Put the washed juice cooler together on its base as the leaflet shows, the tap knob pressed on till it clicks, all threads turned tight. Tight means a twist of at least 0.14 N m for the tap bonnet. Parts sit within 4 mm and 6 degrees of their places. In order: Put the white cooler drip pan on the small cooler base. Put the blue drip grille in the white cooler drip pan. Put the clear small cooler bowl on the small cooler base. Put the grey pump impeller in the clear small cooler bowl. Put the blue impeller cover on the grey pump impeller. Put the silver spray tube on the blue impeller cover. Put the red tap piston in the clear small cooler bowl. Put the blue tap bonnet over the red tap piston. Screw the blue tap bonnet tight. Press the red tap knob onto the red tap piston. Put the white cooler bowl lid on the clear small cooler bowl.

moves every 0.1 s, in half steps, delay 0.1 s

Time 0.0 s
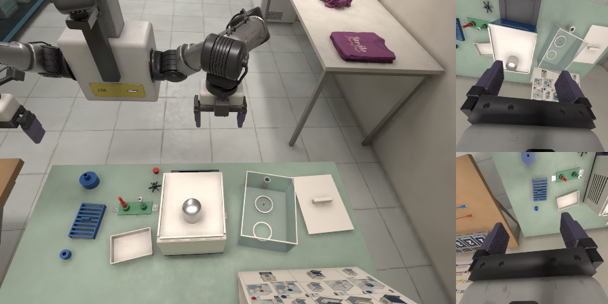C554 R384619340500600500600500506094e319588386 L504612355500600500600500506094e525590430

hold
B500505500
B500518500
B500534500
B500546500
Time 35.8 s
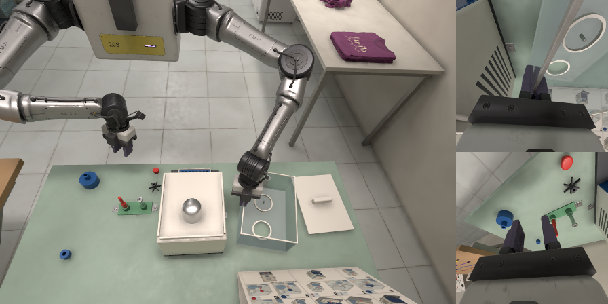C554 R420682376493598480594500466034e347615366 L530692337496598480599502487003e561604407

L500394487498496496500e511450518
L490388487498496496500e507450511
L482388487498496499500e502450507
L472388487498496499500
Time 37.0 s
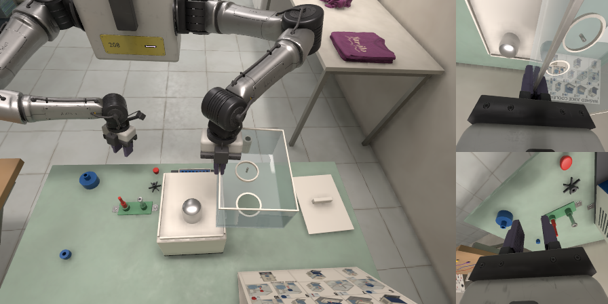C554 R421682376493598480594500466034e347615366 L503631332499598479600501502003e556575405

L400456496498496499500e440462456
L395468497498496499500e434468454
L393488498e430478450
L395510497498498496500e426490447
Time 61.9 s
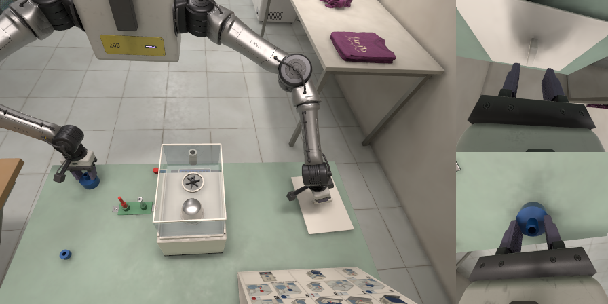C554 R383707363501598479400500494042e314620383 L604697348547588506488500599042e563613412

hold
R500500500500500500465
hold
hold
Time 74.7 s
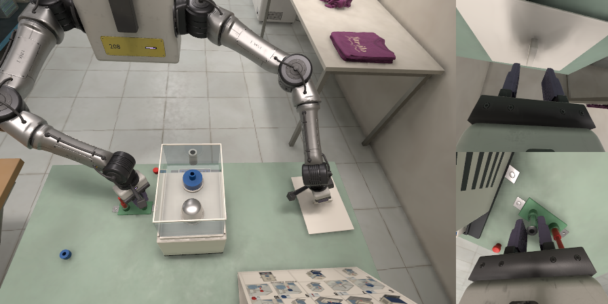C554 R440702338516598486434500425019e361622365 L604697348547588506488500599042e564614413

hold
hold
R500486500
R500464500
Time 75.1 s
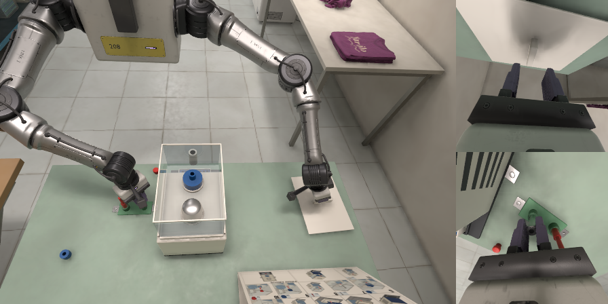C554 R440702338516598486434500425017e361622365 L604697348547588506488500599042e564614413

R501440498
R503418497e489446491
R505404497e492438491
R508398497e492440493
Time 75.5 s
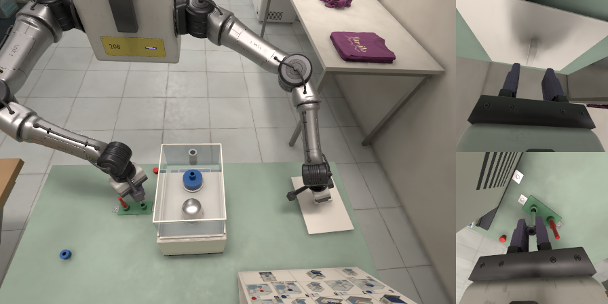C554 R440687338516598486434500425017e359615364 L604697348547588506488500599042e564614413

R511396499e500438494
R514394499
R518396500
R521396500
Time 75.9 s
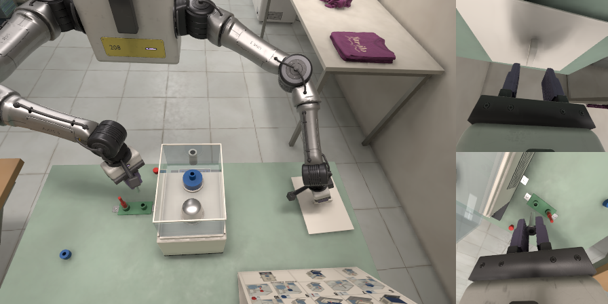C554 R443664337516598486434500425017e358602363 L604697348547588506488500599042e564614413

R524396500
R527396502e521442503
R533400505e529444503
R540402505e537446506
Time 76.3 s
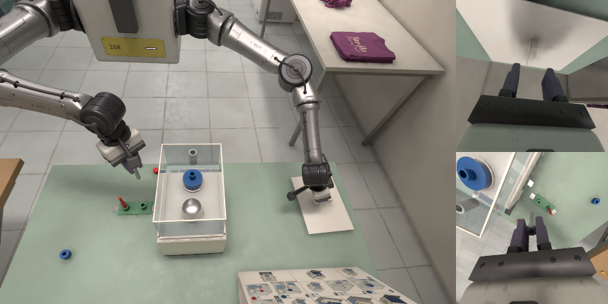C554 R448642338516598486434500425017e361590363 L604697348547588506488500599042e564614413

R553412509e552450507
R566420512
R580438514
R593464514
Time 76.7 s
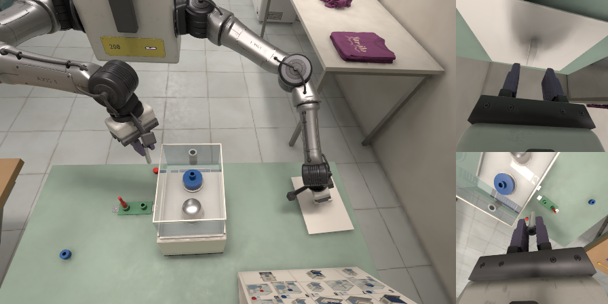C554 R460623340516598486434500425017e372579365 L604697348547588506488500599042e564614413

R599494517
R598522515e596514517
R579548512e579522515
R552566507
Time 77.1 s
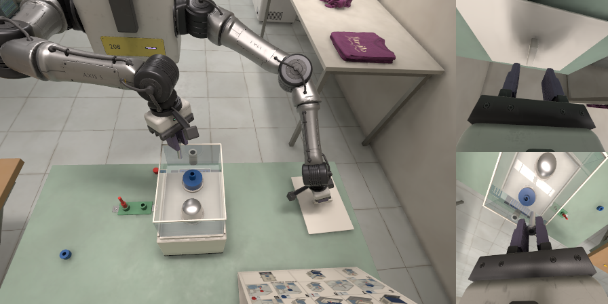C554 R481624343515598487434500425017e392579368 L604697348547588506488500599042e564614413

R524574502
R508572499
R500558500
R500536500
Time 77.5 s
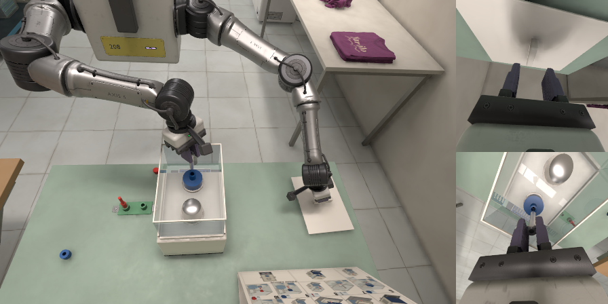C554 R486639344515598486434500425017e400587369 L604697348547588506488500599042e564614413

R498518499
hold
R500502500
hold
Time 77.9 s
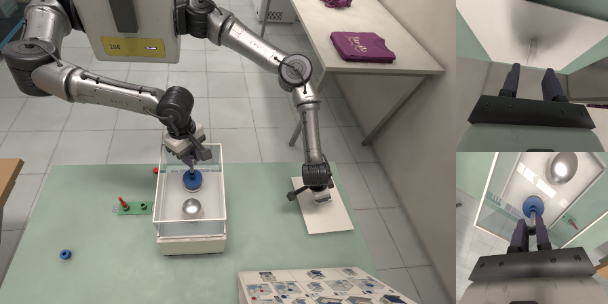C554 R486642344516598486434500425017e399590368 L604697348547588506488500599042e564614413

R500500500
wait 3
R500502500
R500506500
R500508500
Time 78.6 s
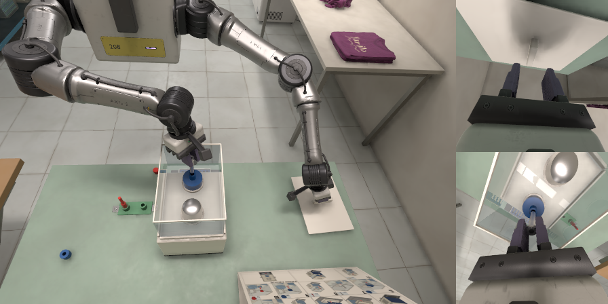C554 R486643344516598486434500425017e399590368 L604697348547588506488500599042e564614413

R500508500
R502508501
R502508501
R500506500
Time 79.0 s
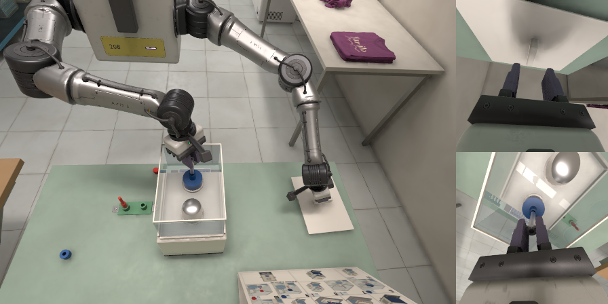C554 R486644344516598486434500425017e400591368 L604697348547588506488500599042e564614413

R500506500
R500506500
R500506500
R500506500e502494501
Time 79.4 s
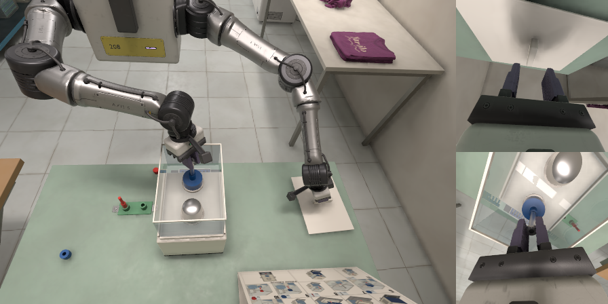C554 R486646344516598486434500425017e400592368 L604697348547588506488500599042e564614413

R500508500e502496501
R500510500
R500512500
R500510500
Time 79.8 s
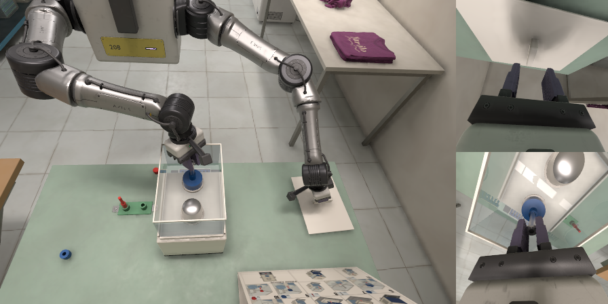C554 R486648344516598486434500425017e400592368 L604697348547588506488500599042e564614413

R500510500
R500512500
R500512500
R500510500
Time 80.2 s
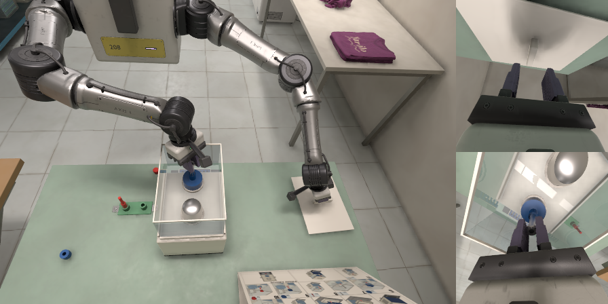C554 R486650344516598486434500425017e400594368 L604697348547588506488500599042e564614413

R500506500
R498504499
hold
hold
R500500500
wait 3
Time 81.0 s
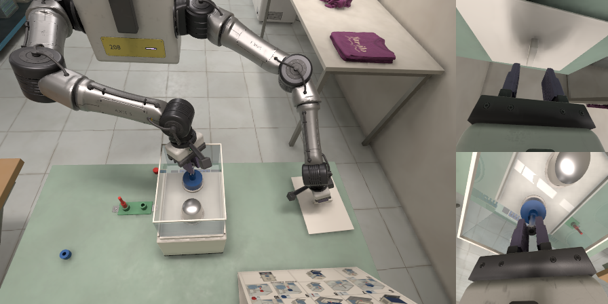C554 R486651344516598486434500425017e400595368 L604697348547588506488500599042e564614413

R500500500500500500518
hold
hold
hold
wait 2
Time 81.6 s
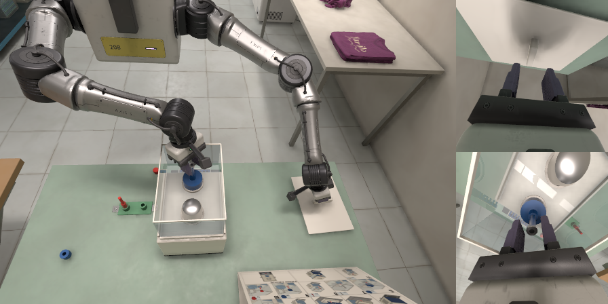C554 R486651344516598486434500425035e400595368 L604697348547588506488500599042e564614413

R499490502
R495468503
R485448505502504501500
R468436507505514504500
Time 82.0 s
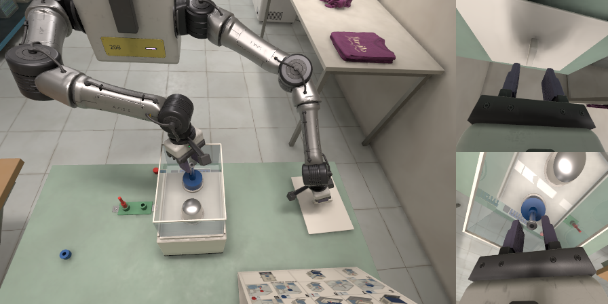C554 R485647344516598486434500425035e399593368 L604697348547588506488500599042e564614413

R445440506506526505500
R416454496509540508500e437454491
R397476488513550509500
R389498481516558509500
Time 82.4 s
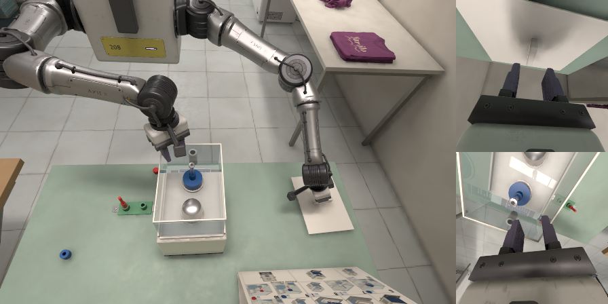C554 R471635345508599489418500442035e390584366 L604697348547588506488500599042e564614413

R390520477519564508500
R395536475522568508500e426514491
R402546473523570504500e430524493
R407556473523572501500e427532496
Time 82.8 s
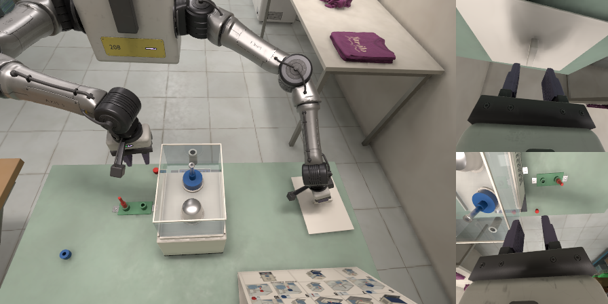C554 R449640340501600501401501487035e373584364 L604697348547588506488500599042e564614413

R413564475523572498500
R419570478522572495500
R425574480521568494500
R431580483518564492500e431552509
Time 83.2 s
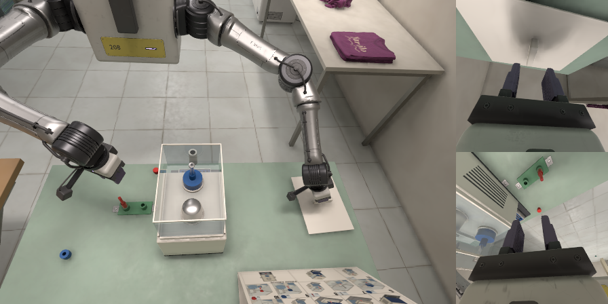C554 R430654334508598516409501541035e357593363 L604697348547588506488500599042e564614413

R439586485515560489500e436552513
R449594488512554489500e449556514
R464594496511546491500
R485584503507534492500
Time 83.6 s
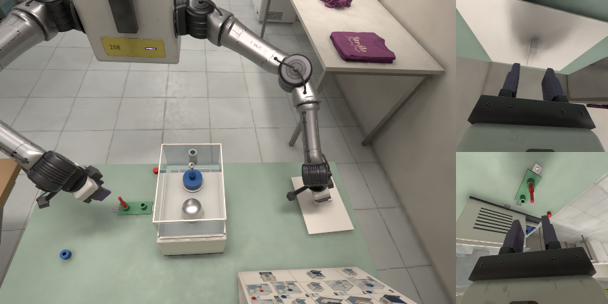C554 R418674332523595520434500575035e343605366 L604697348547588506488500599042e564614413

R498568506504520495500
R506540505500508497500
R506518502
R503506500
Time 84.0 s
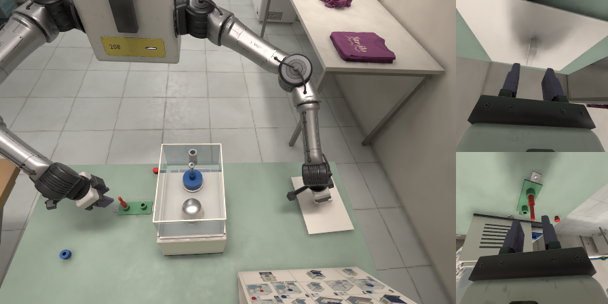C554 R417686333529594519445500583035e341615368 L604697348547588506488500599042e564614413

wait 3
R500500500
hold
hold
R506524505e513506500 Le497496495
R515546510
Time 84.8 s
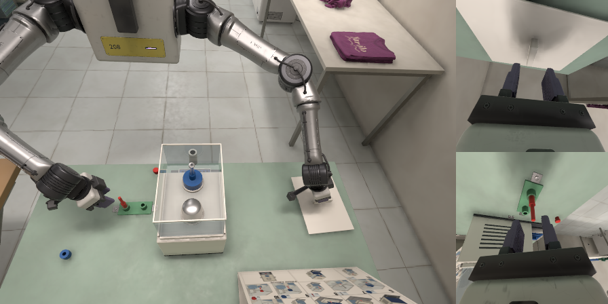C554 R417686333529594519444501583035e341615368 L604697348547588506488500599042e564614413

R521560513
R518560513
R512542508
R505522504
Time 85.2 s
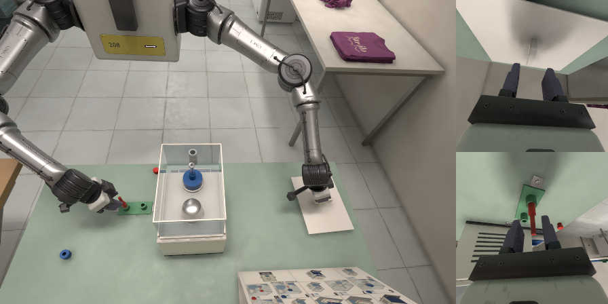C554 R421698335529594519444500583035e346622368 L604697348547588506488500599042e563613412

R503508500
hold
R502500501
hold
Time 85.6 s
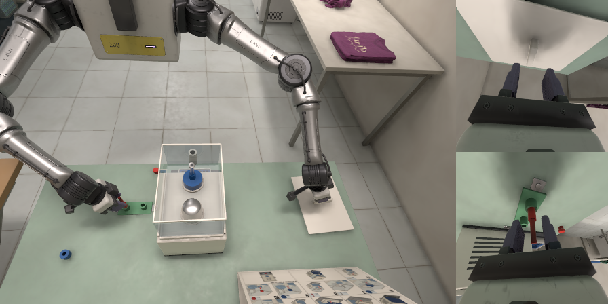C554 R422701335529594519445500583035e347624368 L604697348547588506488500599042e563613412

hold
R498500499
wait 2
R500500500502500501466
hold
